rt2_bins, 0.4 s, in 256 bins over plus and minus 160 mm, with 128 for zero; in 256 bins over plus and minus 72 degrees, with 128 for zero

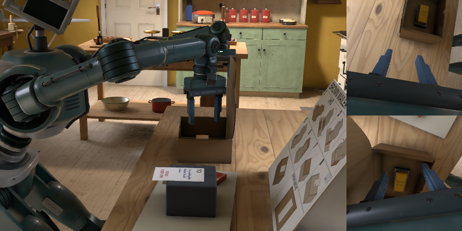R 521 -109 128, 1 1 -100, -92 -40 -1, 69. L 585 221 170, 0 -64 -77, -100 0 0, 50. Base. Camera 478 -1391 500, -3 96 -27, 100 4 1

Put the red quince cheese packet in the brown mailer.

0 130 53 128 128 127 169 74 128 128 128 128 128 128 140 128 128 128
